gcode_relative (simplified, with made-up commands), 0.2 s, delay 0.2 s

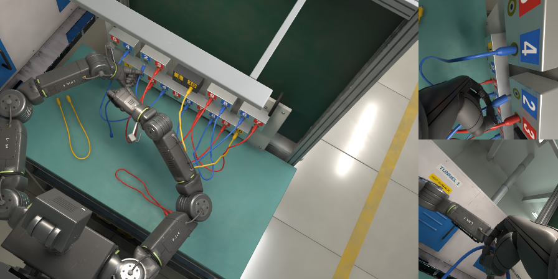R 514 148 384, 11 72 -68, 15 67 73, 0, tips 15 30 91, 16 44 92, 6 38 53, -8 36 47, -18 35 43. L 699 145 265, 58 -78 -22, 0 -27 96, 0, tips 15 -30 91, 17 -44 92, 5 -38 52, -8 -36 46, -18 -36 42. Base. Camera 16 -312 1710, 38 8 -92, 49 -86 13

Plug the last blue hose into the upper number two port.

T2 G91 G1 X5.0 Y1.2 Z1.7 A0.0 B0.0 C0.0 S0.5
